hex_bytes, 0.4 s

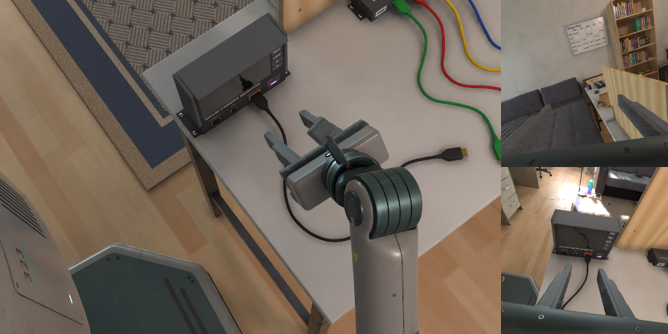R 8 875 399, -39 65 65, 84 -3 54, 50. L -135 595 797, 88 13 46, 45 14 -88, 128. Camera 1007, -5 93 36, 100 6 0

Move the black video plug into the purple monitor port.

76E8CFC0288C6A77EBA3C800800800800800800000
